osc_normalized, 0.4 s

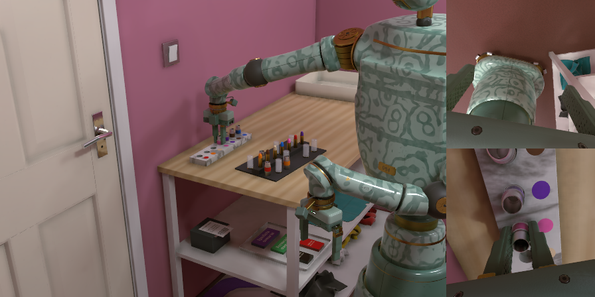R 211 -758 40, 0 1 -100, -42 91 1, 20. L 385 -4 17, 0 0 -100, 0 -100 0, 110. Base. Camera 1239 897 801, -49 -78 -38, -84 55 -4

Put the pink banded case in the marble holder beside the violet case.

[0.000, 0.003, 0.014, 0.000, 0.000, 0.000, 0.36, 0.000, 0.000, 0.000, 0.000, 0.000, 0.000, -1.00, 0.000, 0.000, 0.000]
